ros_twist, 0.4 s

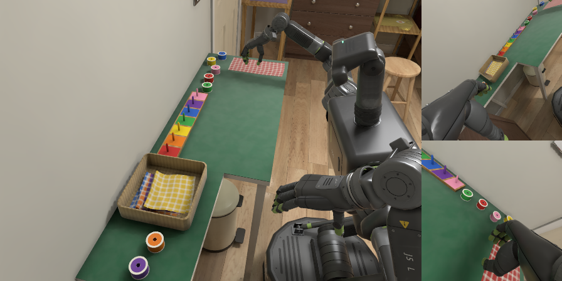R 375 -649 906, 0 1 -100, 99 -17 0, 40, tips 15 19 125, 21 75 125, 4 74 125, -12 75 122, -28 76 109. L 285 334 1084, 0 0 -100, -86 52 0, 96, tips 15 12 123, 21 -106 124, 4 -106 125, -13 -107 122, -28 -104 102. Base. Camera 446 702 1598, 7 -74 -67, -100 -9 -1

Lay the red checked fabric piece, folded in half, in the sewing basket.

right_twist: {linear: {x: -0.049, y: -0.208, z: -0.055}, angular: {x: 0.00, y: 0.00, z: -0.02}}
right_gripper: {position: 0.040}
right_thumb: {thumb_x: 0.000, thumb_y: 0.000, thumb_z: 0.000}
right_index: {index_x: 0.000, index_y: 0.000, index_z: 0.000}
right_middle: {middle_x: 0.000, middle_y: 0.000, middle_z: 0.000}
right_ring: {ring_x: 0.000, ring_y: 0.000, ring_z: 0.000}
right_little: {little_x: 0.000, little_y: 0.000, little_z: 0.000}
left_twist: {linear: {x: -0.001, y: -0.001, z: 0.000}, angular: {x: 0.00, y: 0.00, z: 0.00}}
left_gripper: {position: 0.096}
left_thumb: {thumb_x: 0.000, thumb_y: 0.000, thumb_z: 0.000}
left_index: {index_x: 0.000, index_y: 0.000, index_z: 0.000}
left_middle: {middle_x: 0.000, middle_y: 0.000, middle_z: 0.000}
left_ring: {ring_x: 0.000, ring_y: 0.000, ring_z: 0.000}
left_little: {little_x: 0.000, little_y: 0.000, little_z: 0.000}
cmd_vel: {linear: {x: 0.000, y: 0.000}, angular: {z: 0.000}}
